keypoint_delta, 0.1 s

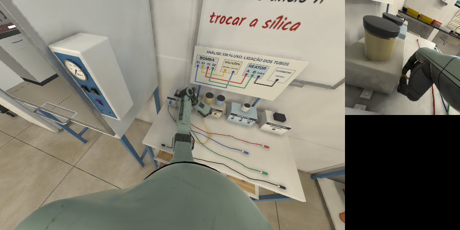R 256 722 582, 22 96 17, 86 -10 -50, 0, tips 20 42 128, 25 67 131, 8 54 76, -14 52 67. Base. Camera 756, 0 79 62, 100 0 0

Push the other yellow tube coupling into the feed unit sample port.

R500503503509493517509493517t507525485i506476484m500500500r500500500 B500500500
